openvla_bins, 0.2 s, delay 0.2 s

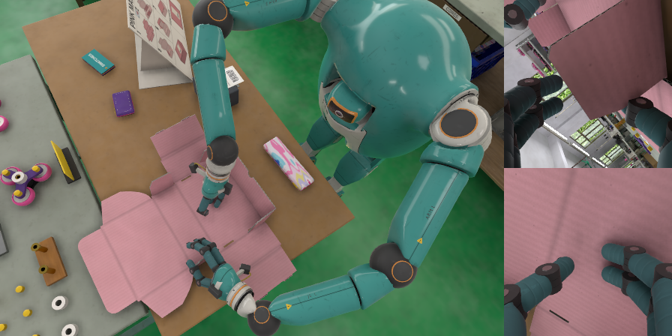R -121 111 880, -23 64 73, 46 -59 67, 24, tips 0 -21 145, 12 20 147, -12 20 147. L -149 220 775, -75 -44 50, -23 88 42, 46, tips 0 33 145, 12 -31 147, -12 -31 147. Base. Camera 1678, 5 -41 -91

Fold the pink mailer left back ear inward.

128 128 128 128 128 128 80 128 128 128 128 128 128 128 128 128 140 119 125 119 125 143 91 128 128 128 128 128 128 128 128 128 128 128 128
